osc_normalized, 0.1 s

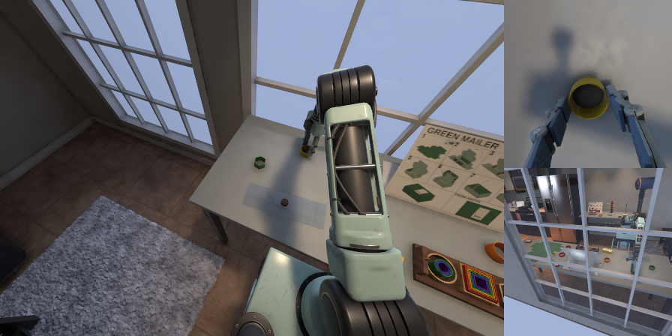R 629 164 44, -1 1 -100, -82 -57 1, 57. Base. Camera -14 165 711, 52 24 -82, 41 -91 0

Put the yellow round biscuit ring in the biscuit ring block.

[-0.012, -0.019, 0.075, 0.000, 0.000, 0.000, 0.32, 0.000, 0.000, 0.000]
